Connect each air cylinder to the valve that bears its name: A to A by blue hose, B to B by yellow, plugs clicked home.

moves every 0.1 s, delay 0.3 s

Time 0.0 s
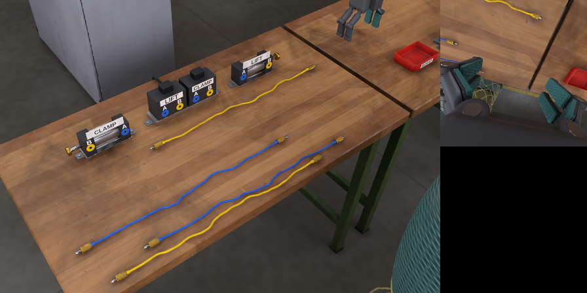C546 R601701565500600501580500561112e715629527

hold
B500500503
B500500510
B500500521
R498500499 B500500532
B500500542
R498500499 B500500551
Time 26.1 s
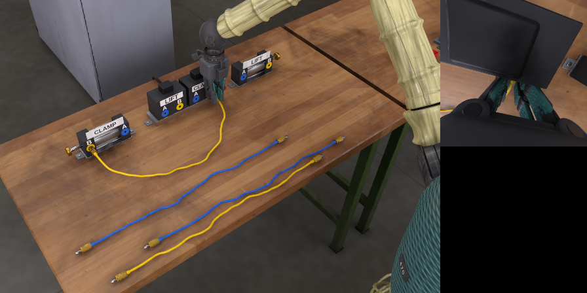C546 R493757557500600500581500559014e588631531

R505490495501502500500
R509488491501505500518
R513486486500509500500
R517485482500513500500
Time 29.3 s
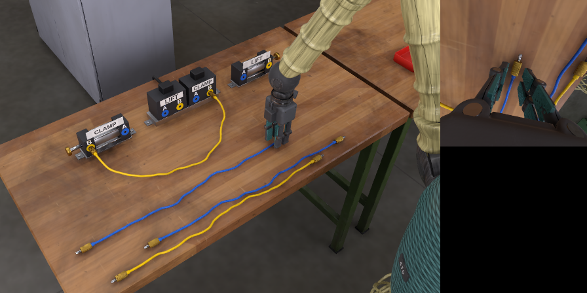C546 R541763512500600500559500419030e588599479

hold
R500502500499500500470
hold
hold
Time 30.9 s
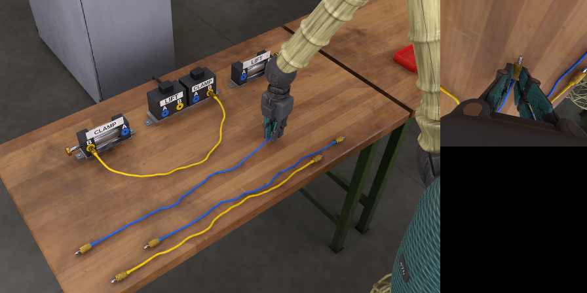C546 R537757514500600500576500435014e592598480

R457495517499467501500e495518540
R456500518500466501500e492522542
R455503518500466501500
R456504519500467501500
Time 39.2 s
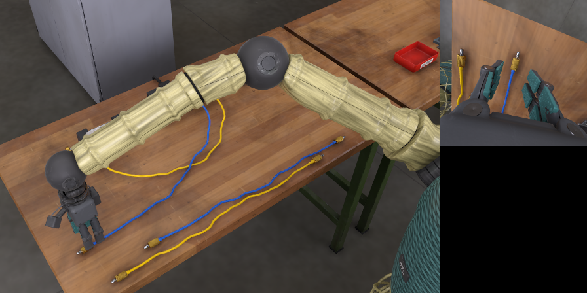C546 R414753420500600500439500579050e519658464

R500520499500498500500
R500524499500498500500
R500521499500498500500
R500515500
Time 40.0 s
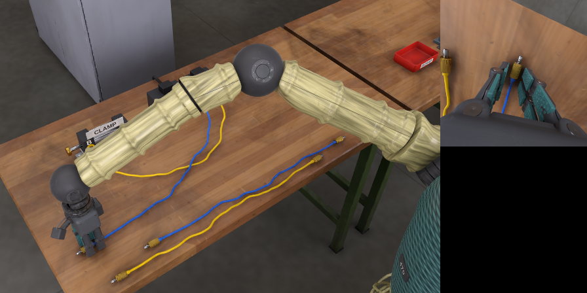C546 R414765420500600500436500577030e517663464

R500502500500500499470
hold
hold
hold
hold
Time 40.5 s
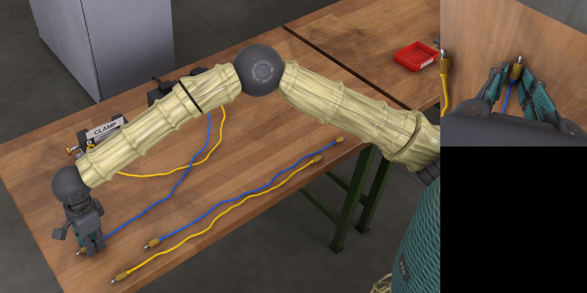C546 R414765420500600500436499577029e517663464

hold
R501499500500501500500
R501495501500503500500
R501488504500506500500
R503481509500510500500
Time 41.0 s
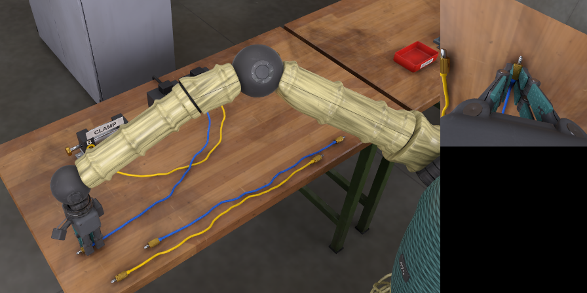C546 R414765420500600500436500577014e517664464

R507478516500515500500e510483511
R510478524500519500500e513480516
R513480535500524500500e516477519
R516483543500528499500e519476522
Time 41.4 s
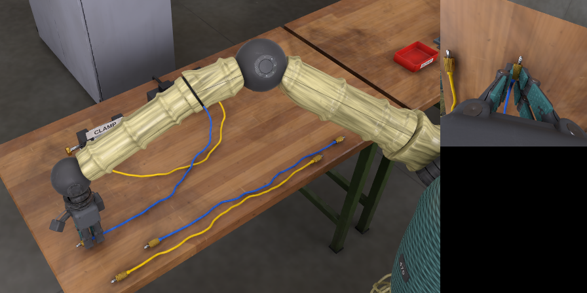C546 R415760422500600500446500584014e519660465

R519489549500530499500e520477525
R520494554501531499500e521479526
R521498557501532499500e521482525
R521499557501532499500e521483523
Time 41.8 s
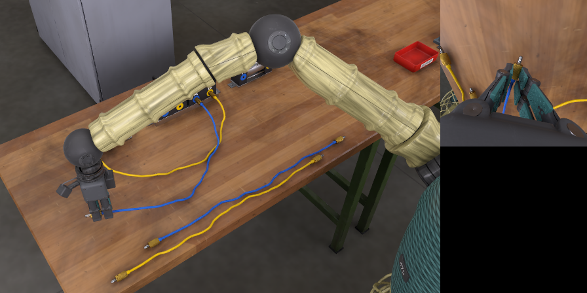C546 R421752438500600500480500598014e526650473

R521500558501531500500e521485522
R519501558501531500500
R516504556500530499500
R511505553500528499500
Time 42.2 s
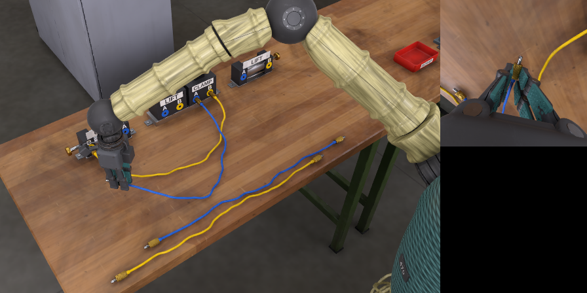C546 R429751460500600500522500598014e535642484

R506508548501525499500
R501507541501521500500e501504511
R498507531501515500500e498507510
R496507524501510500500
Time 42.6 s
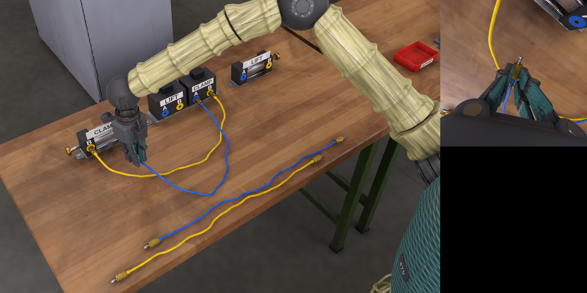C546 R436753484500600499562500578014e542638492

R495506514501506500500
R495503506500503500500
R497500502
hold
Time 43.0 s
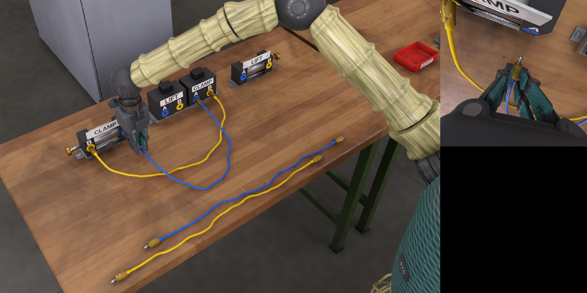C546 R436757500501600500580500560014e541641496

hold
hold
R499499502
R497498506
R494499508
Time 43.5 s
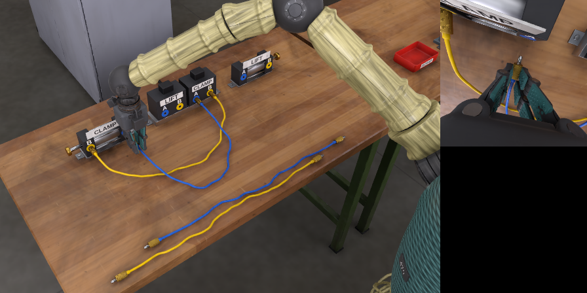C546 R435757501501600500581500559014e540643496

R493499509
R493499509
R494498508
R496499506
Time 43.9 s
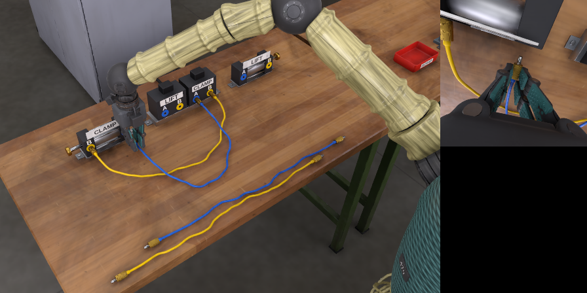C546 R433757503501600500581500559014e540644497

R496500505
R497499504
R498499503
R498499502501500501500
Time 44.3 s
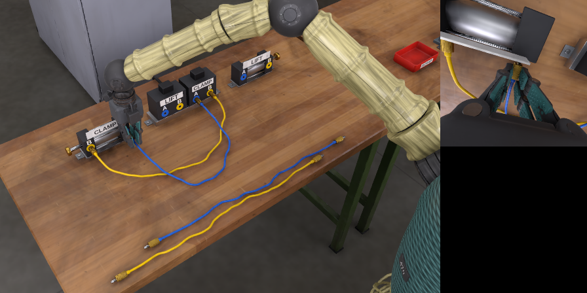C546 R431757507501600500581500559014e538647498

hold
hold
R497499504
R495499508
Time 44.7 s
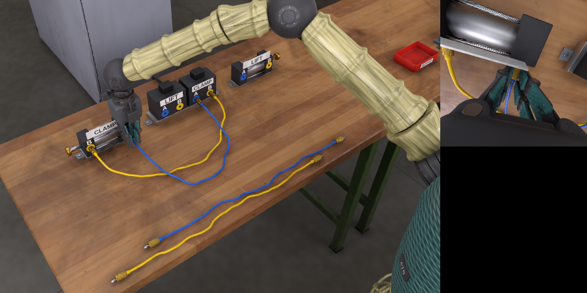C546 R430757508501600500581499559014e538648498

R494499509
R494499509
R493499510
R493499509
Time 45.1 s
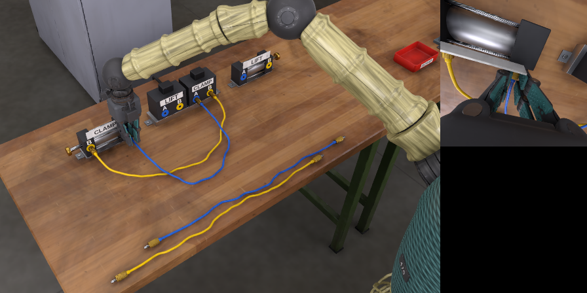C546 R429757509501600500581499559014e537648498

hold
hold
R497499505
R500499501
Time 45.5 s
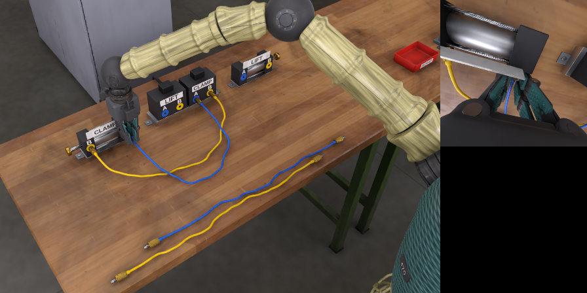C546 R428757510502600499581499559014e536650498

R501499499
R502499498
hold
hold
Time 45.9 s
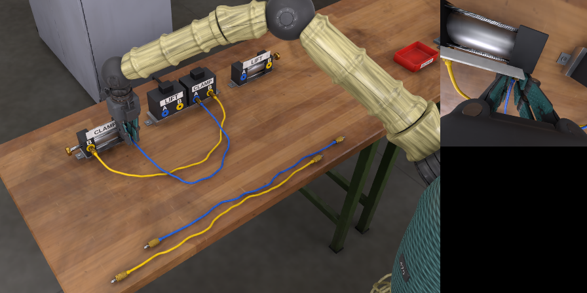C546 R428757510501600499581500559014e537649498

R502499499500501500518
R501498500
R501496499
R501494497
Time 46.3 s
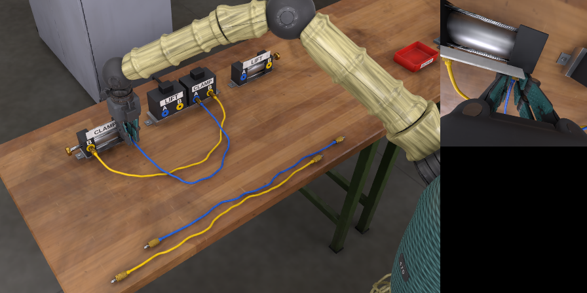C546 R428757510500600500581500559014e537648498

R503491493500498500500
R506488487500495500518
R509486478500492500500e509488499
R512486470500487500500
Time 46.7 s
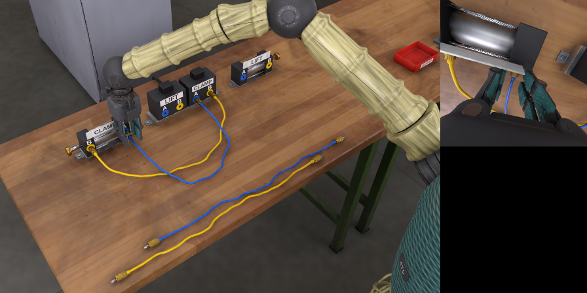C546 R429755509500600500581500559032e538647498

R514487461500482500500
R517489453500477499500
R519493446500473499500
R519496443500471500500e508487494
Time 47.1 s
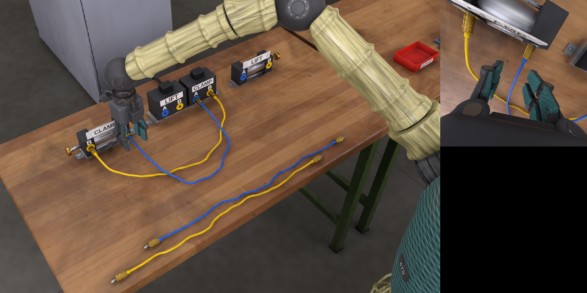C546 R433750499500600500571500571050e541642497

R519499441499470500500
R520500441499469500500
R520501440499469499500
R520501440500469499500e499496491
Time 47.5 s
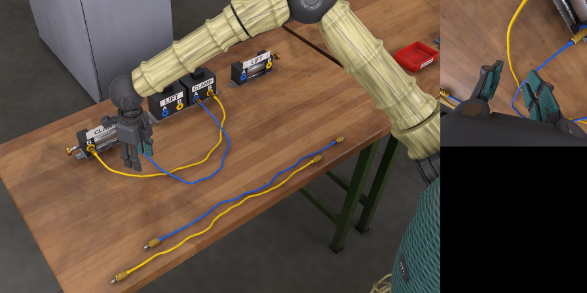C546 R440748478500600501542499591050e545635493

R519502442500470500500
R518505446499471500500
R516507451499473500500
R514509457499476499500e492505492
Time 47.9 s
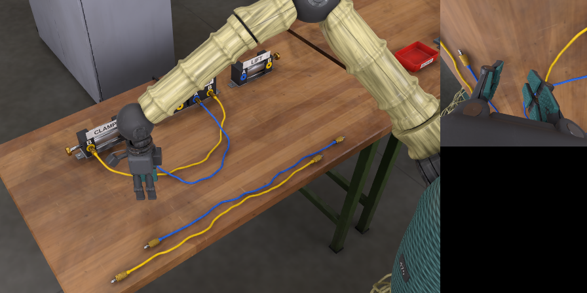C546 R449748449500600501491499600050e546631488

R511509466499482499500e492506495
R509508475499487500500e493505496
R505505485499491500500
R503504492499495500500
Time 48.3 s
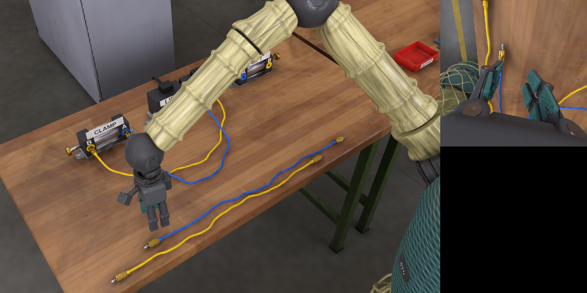C546 R455751429500600501454499589050e544631483

R501503497500498500500
hold
hold
hold
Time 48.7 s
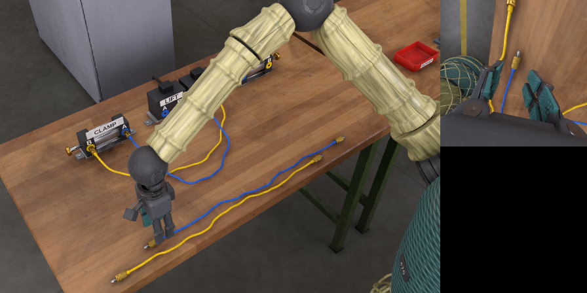C546 R457754423500600500445500583050e541633482

R499510499500499500474
R498520499500498500500
R498524499
R499520499500499500500
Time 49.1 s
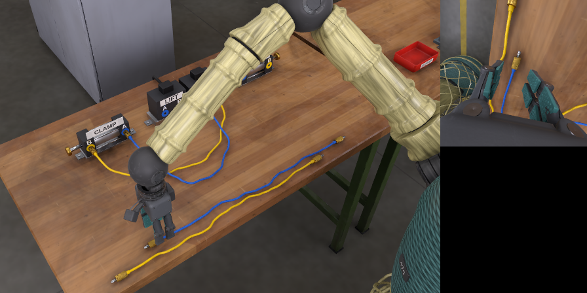C546 R457754423500600500444500583049e541633481

R501515499
R500510500
R500505500
hold
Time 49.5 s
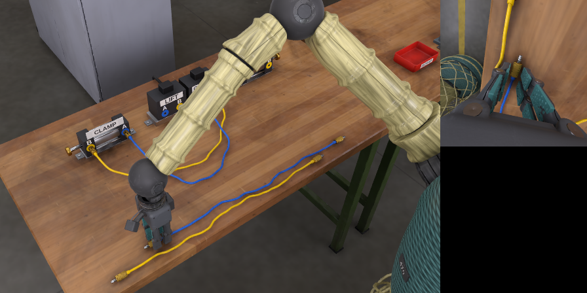C546 R456763423500600501443500582024e537637480

R500502500500500500476
hold
hold
hold
